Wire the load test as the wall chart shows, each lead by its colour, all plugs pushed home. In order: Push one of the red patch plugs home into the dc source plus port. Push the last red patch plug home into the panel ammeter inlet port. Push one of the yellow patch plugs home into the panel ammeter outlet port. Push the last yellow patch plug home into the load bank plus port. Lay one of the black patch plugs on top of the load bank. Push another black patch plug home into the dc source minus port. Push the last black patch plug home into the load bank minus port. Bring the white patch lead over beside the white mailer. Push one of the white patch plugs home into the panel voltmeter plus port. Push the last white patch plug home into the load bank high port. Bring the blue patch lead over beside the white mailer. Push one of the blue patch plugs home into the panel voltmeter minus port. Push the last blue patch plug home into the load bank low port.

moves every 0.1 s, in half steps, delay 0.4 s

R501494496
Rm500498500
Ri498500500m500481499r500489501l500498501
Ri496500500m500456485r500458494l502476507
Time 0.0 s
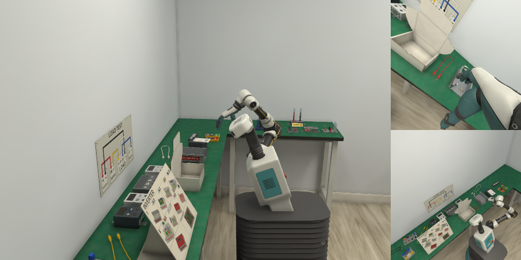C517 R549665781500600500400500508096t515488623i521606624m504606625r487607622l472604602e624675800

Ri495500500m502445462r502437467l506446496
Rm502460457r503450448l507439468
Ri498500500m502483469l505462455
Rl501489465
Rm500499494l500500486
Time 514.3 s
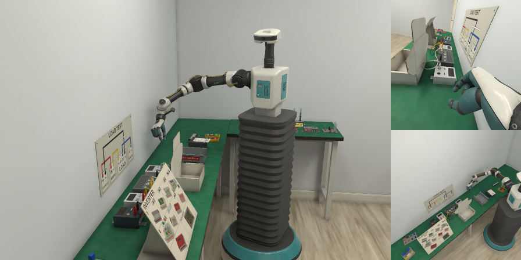C517 R447688804528589465449483416009t515530625i515564626m507544574r490540567l479539560e505610872

B456480491
B457481491
B459482491
B462483492
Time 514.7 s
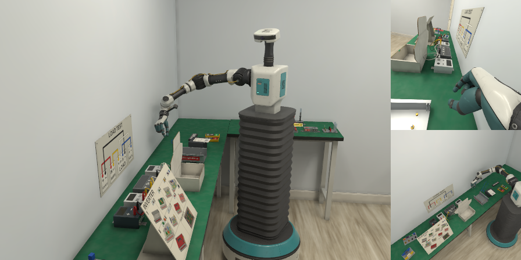C517 R450688828527589464447483417009t515530625i515564626m507544574r490540567l479539560e510610894

B465484492
B468486493
B473488494
B478490496
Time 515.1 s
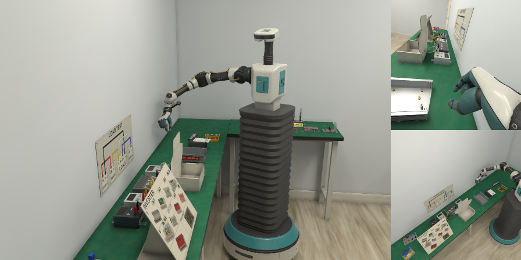C517 R454688853526589463445482419009t515530625i515564626m507544574r490540567l479539560e515610917

B483492496
B488495497
B494498499
hold
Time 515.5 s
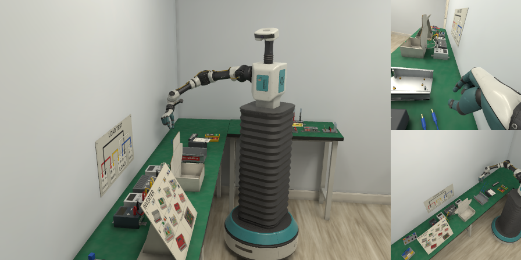C517 R457688870525589463443482420009t515530625i515564626m507544574r490540567l479539560e520610934

hold
hold
hold
hold
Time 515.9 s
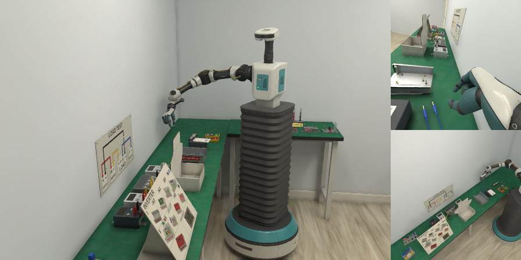C517 R458688876525589463443482420009t515530625i515564626m507544574r490540567l479539560e522610941

hold
hold
hold
hold
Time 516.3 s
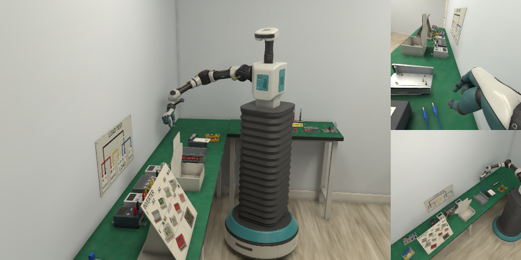C517 R458688875525589463443483420009t515530625i515564626m507544574r490540567l479539560e522610941

Rt500498500i500503500
Rt500489502i499514502
Rt500474501i499529501
Rt500465499i500535498
Rt500469497i501527496
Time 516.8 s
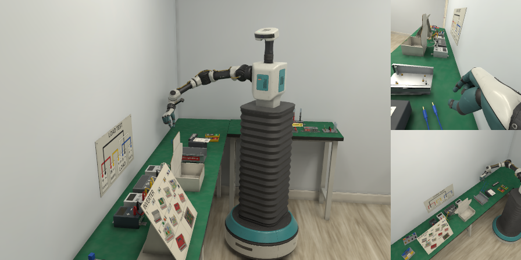C517 R458688875525589463443483420009t515530625i515564626m507544574r490540567l479539560e522610941

hold
Rt500493498
hold
Rt500503501i500499500
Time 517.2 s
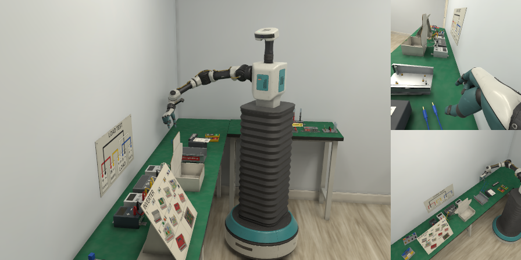C517 R458688875525589463443483420047t515506627i514592627m507544574r490540567l479539560e522610941

R503506512503500502500t500513501i500488501
R504522531506500505500t500511501i500488501
R503536548510498507500t500511499i500489499
R503540558511498509500t500509494i500489489
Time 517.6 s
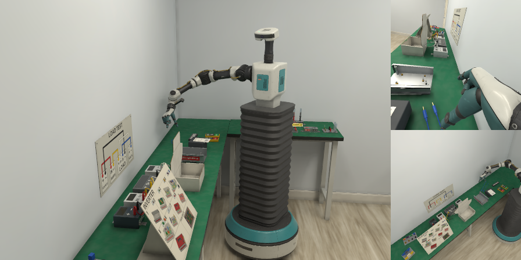C517 R458688875525589463443483420071t515488623i515605624m507544574r490540567l479539560e522610941

R505544562513498510500t500512486i500487482
R505542562513500510500t501511484i501490485
R506542560513500510500t501510488i501491492
R506540560513498510500t501512494i501490498
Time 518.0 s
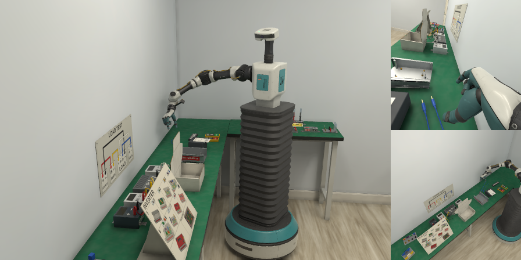C517 R458693881522591466443484419052t515501624i515591625m507544574r490540567l479539560e522611941

R510542563514498511500t501510498i501495500
R510540563513500513500t501503499i501495500
R510538563513500513500
R511538564514500511500t500499500i500497500
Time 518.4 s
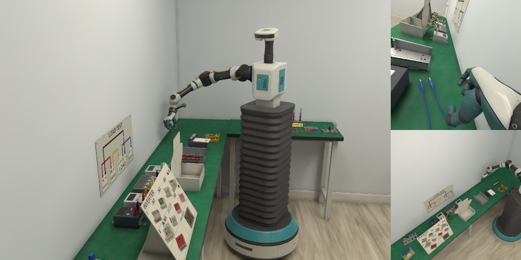C517 R458702894517595474445487418029t516516608i516576608m507544574r490540567l479539560e524613943

R512538563514500511500t500502500
R512536563514500511500t500503500
R513532558514500511500t499500500i500499500
R512526547511500511500t500503499i501495498m500500498r500500498l500500498
